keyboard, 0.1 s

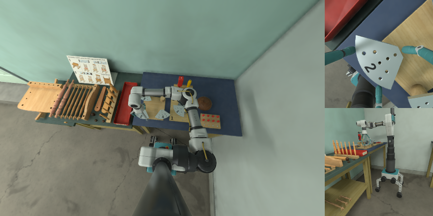R -184 941 298, 0 100 0, 98 0 20, 109, tips 0 -60 199, 53 30 199, -54 31 199. Base. Camera 1850, 0 93 36, 100 0 0

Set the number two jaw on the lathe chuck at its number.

> x10 thumb 0 2 0 index -2 -1 0 middle 2 -1 0
